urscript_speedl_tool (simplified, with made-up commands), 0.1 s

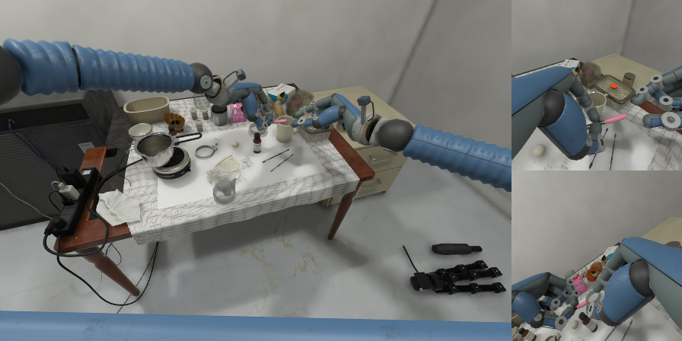R 152 447 696, -84 45 31, 33 -5 94, 11, tips 27 48 198, 29 101 200, 11 70 120, -18 65 107. L 48 494 734, 55 82 -14, -24 0 -97, 0, tips 29 -60 176, 34 -88 179, 11 -71 102, -19 -69 91. Camera 670, 0 71 70, 100 0 0

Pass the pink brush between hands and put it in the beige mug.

right: speedl(in_tool([0.000, 0.000, 0.000, 0.00, 0.00, 0.00]), a=5)
right: rq_move(237)
right: set_thumb([0.000, 0.000, 0.000])
right: set_index([0.000, 0.000, 0.000])
right: set_middle([0.000, 0.000, 0.000])
right: set_ring([0.000, 0.000, 0.000])
left: speedl(in_tool([0.000, 0.000, 0.000, 0.00, 0.00, 0.00]), a=5)
left: rq_move(255)
left: set_thumb([0.000, 0.000, 0.000])
left: set_index([0.000, 0.000, 0.000])
left: set_middle([0.000, 0.000, 0.000])
left: set_ring([0.000, 0.000, 0.000])
